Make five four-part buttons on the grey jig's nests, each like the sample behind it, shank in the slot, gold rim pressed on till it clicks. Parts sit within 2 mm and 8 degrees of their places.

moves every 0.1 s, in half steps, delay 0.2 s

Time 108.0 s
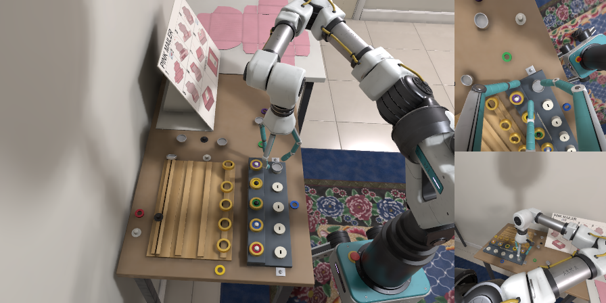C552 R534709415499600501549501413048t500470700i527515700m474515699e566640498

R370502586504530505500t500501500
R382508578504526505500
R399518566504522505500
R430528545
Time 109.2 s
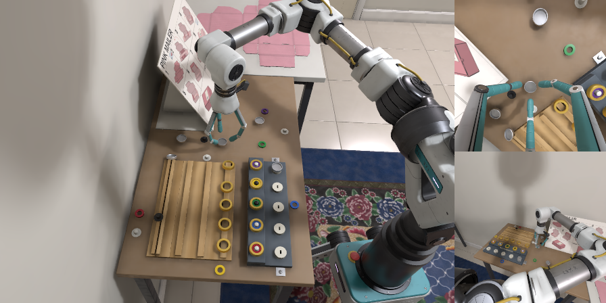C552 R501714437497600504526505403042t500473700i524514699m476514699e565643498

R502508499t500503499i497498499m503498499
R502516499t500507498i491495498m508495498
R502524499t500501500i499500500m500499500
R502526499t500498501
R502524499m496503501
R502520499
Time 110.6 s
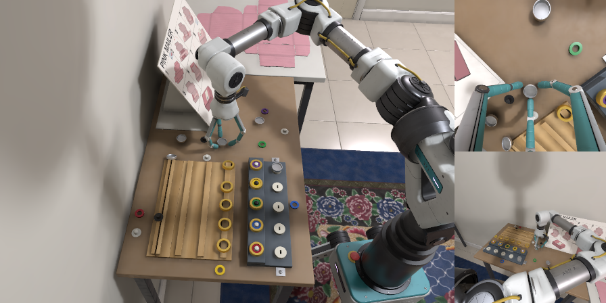C552 R501720437497600504526505403037t500476700i522512699m478513699e565645498

Rt500506498i492495498m508495498
Rt500508497i488493496m512493496
hold
hold
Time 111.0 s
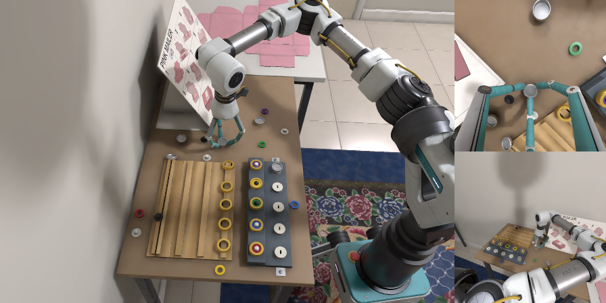C552 R501720437497600504526505403027t500481699i518510699m482510699e565645498

hold
R501496497
R501488497
R501470497
R506450494
R527436473e501472496
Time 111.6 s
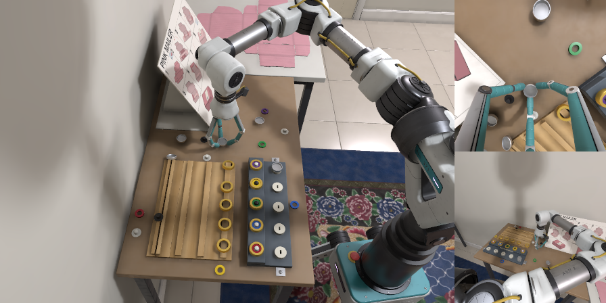C552 R501719437497600504526505403027t500481699i518510699m482510699e565645498

R554432445
R581446413499498498500
R601466394
R610486383497496497500
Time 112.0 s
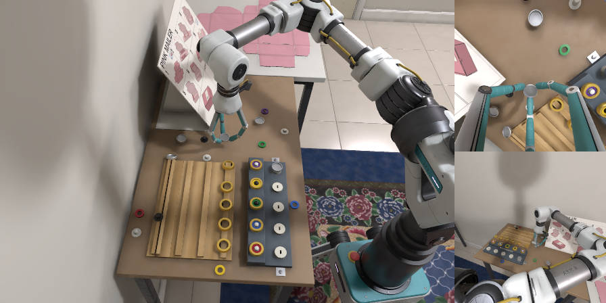C552 R505710432497600504526505403027t500481699i518510699m482510699e565640497

R615494379
R617498379497498497500e458470459
R617502379497498497500
R607504388497498497500
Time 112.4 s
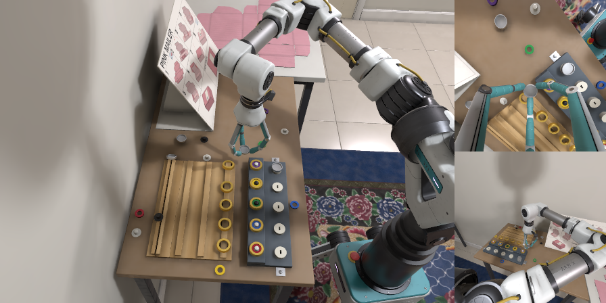C552 R525707411497600503527504404027t500481699i518510699m482510699e559636491

R595508403
R567518433
R540528462
R518526484
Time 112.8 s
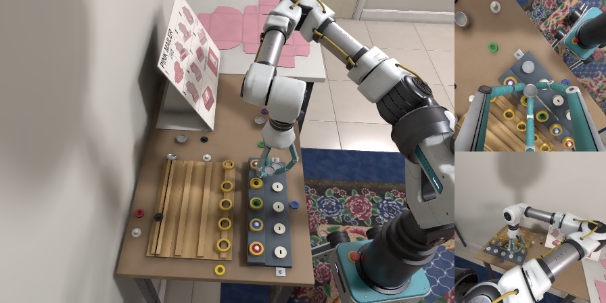C552 R538707397498600502528503404027t500481699i518510699m482510699e550631481

hold
hold
hold
hold
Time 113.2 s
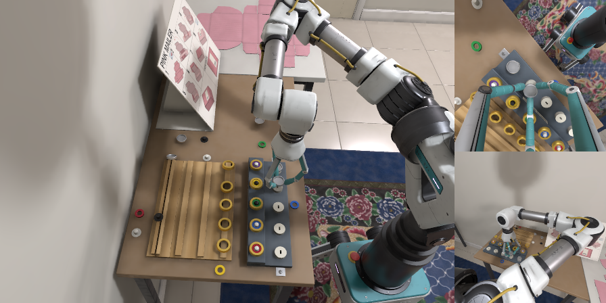C552 R542711393499600502528502404027t500481699i518510699m482510699e548632480

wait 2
R502506499497500499500i488495496m511495496
R503512501
R503518501497500497500
R504520499
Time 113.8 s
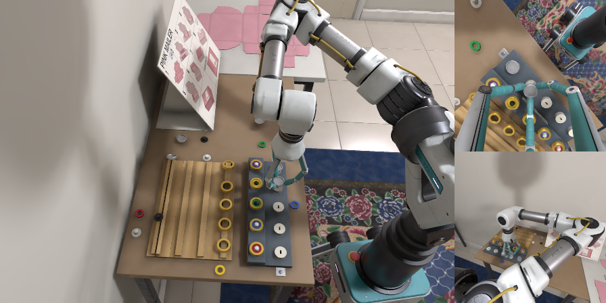C552 R542711394499600501528501404027t500481699i518510699m482510699e549633481

R504520499
R502516499
R502512499
R501508497
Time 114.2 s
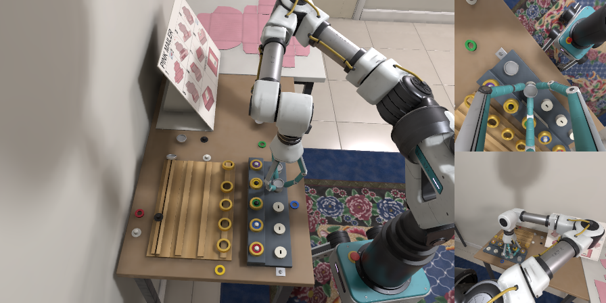C552 R542714394500600500528500404027t500481699i517510699m482510699e549635481

R501506497501500502500
Rt500505498i491496497m509496497
Rt500502499i497499499m503499499
Rt500499500i501500500m499500500
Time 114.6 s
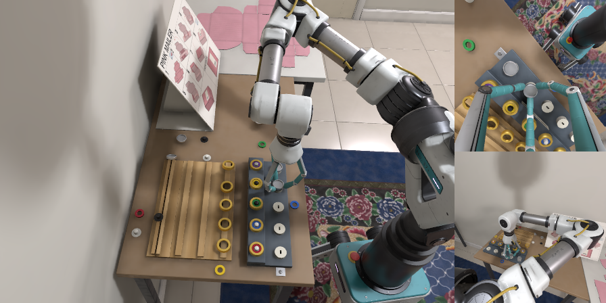C552 R542715394500600500528500404027t500481699i518510699m482510699e549635481

Rt500498500i501501500m499500500
Rt500498500i501501500m498501500
Rt500498500i502501500m498501500
Rt500495500i504502500m496503500
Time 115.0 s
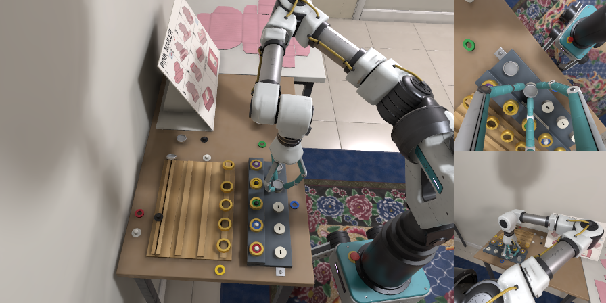C552 R542715394500600500528500404031t500479698i519511699m480511699e549635481

Rt500495501i504502500
Rt500496501i503502500
hold
Rt500499500
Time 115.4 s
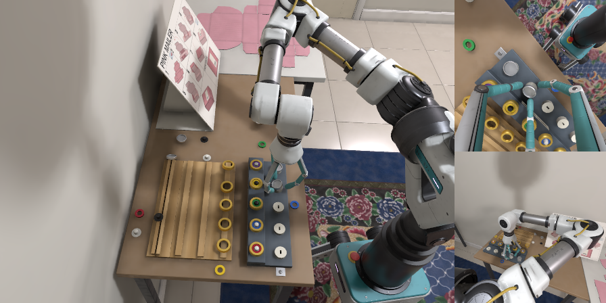C552 R542715394500600500528500404042t500473699i524514699m476514699e549635481

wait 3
R504490499
R504478499t500502500i498499500m501499500e510486505
R501472497m502499500
R499472498t500506498i492496498m507496498
R499482498t500504500i497498500m503498500
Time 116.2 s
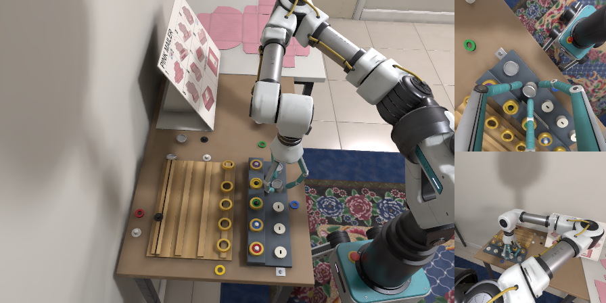C552 R542713394500600500528500404040t500474699i523513699m477513699e549633481

R497490499t500508501i494496501m506497501
Rt500509501i492495501m507496501
R499500498t500510500i491495500m509495500
R499502498t500504499i495497499m505497499
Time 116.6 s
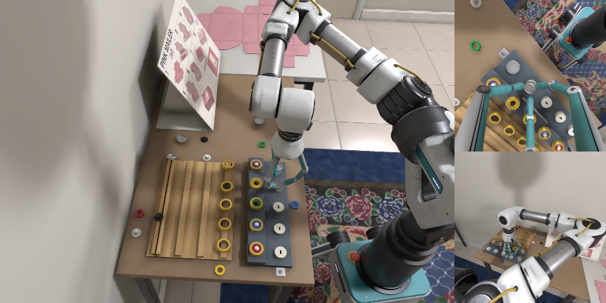C552 R541710394500600500528500404026t500481700i517510700m483510699e550632481

R499504498t500501500i499500500m500500501
R499506498t500501500i499500500m500500501
R500508500t500505499i494497498m505497498
R502510499t500501501i499499501m502499500
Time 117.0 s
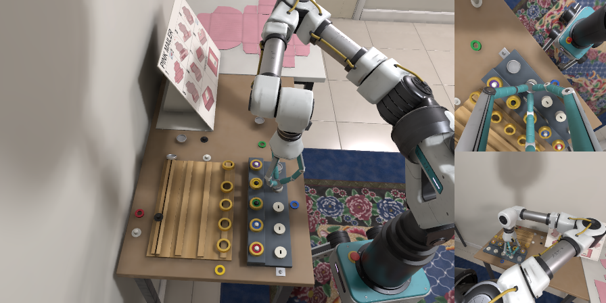C552 R541711394500600500528500404012t500488699i510506699m489507699e549632481

R502510499t500502500i498498500m504498499
R504508499t500498500i503501501m499501501
R506506498t500499500
R508506498
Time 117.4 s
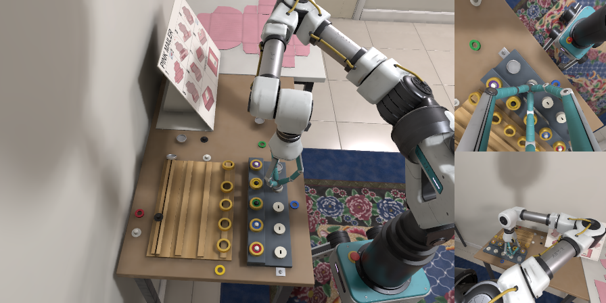C552 R541712394500600500528500404005t500490699i508504699m492505699e549633481

R508506498500498500500
R508506498500492500500
R508504498500482500500
R506504498500450500500
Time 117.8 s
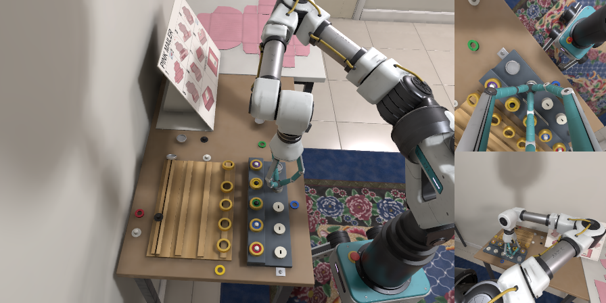C552 R542713394500600500529500404009t500489699i510505699m491506699e549633481

R504504499500416500500
R501504497500390500500i500501501m499500501e502512506
R501504497500378500500
R501502497500374500500i501501501
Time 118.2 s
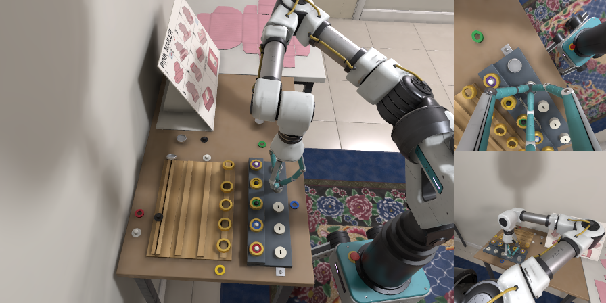C552 R542713394500600500555500417007t500490699i509505699m491505699e549635482

R501502497500374500500
R501502497500374500500i502501501m498501501e501510504
R501502497501374502500t500498501
R501502497501372502500
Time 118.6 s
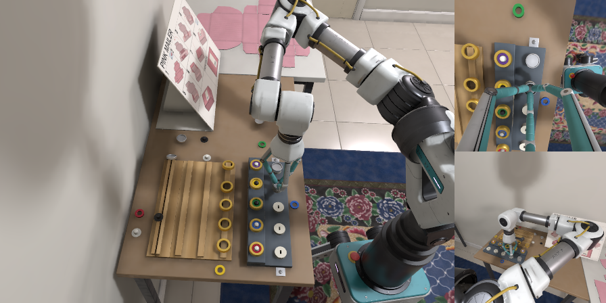C552 R542713394500600500595500470006t500490699i508505699m492505699e548637482

R501504497501372502500m498501500
R501504497500372500500i502500500e501512504
R501504497500372500500
R502502499500372500500
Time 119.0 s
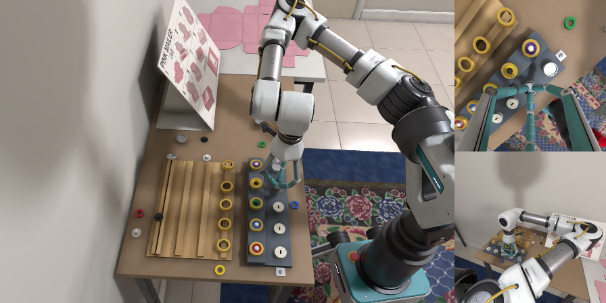C552 R542713393500600500592500539007t500490700i509505700m491505699e548639482

R502502499500372500500i503501501m498502501
R502504499500372500500e502514506
R503504497500380500500i500501500m500501500
R503504497501412502500t500501500i499500500m501499500
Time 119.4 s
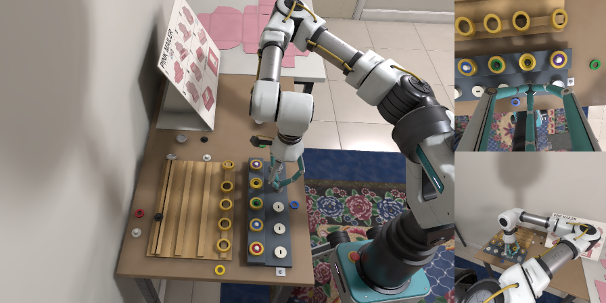C552 R542713394500600500545500589011t500488700i511506700m490506700e547641482

Rt500501499i498500499
R502502499500478500500
hold
R502500499500498500500
